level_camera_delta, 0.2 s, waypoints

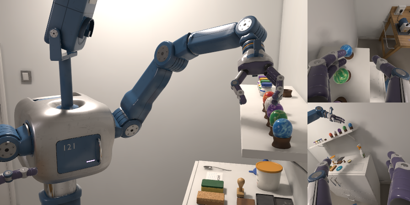R -280 358 676, 99 9 12, 9 31 -95, 126, tips 0 -75 146, 12 74 147, -12 74 147. L 265 186 852, -7 68 -73, -98 9 19, 60, tips 0 40 146, 12 -37 147, -12 -37 147. Camera 1582, 0 22 97, 100 1 0

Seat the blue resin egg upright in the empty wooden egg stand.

R500500500500500500500 L520504497490498499489t500496499i500503499m500503499
